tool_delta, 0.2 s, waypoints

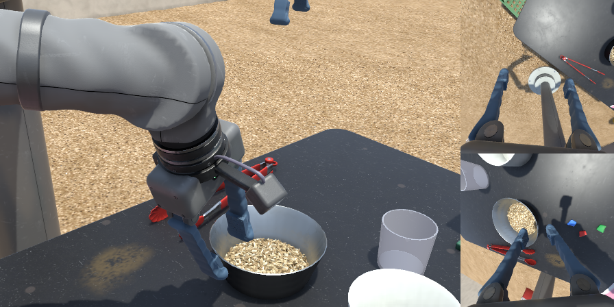R 2 360 470, 21 93 30, -53 37 -76, 42. L 116 179 943, 0 100 0, -39 0 -92, 124. Camera 1191, 1 45 89, 100 -2 0

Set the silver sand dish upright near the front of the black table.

R501499530500500500501
